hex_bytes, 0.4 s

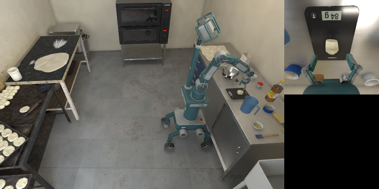R 1055 1232 1355, 1 100 -1, -10 1 99, 70. Base. Camera 1457, 0 70 71, 100 0 0

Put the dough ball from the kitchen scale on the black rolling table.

788806A5C800800800009800800800
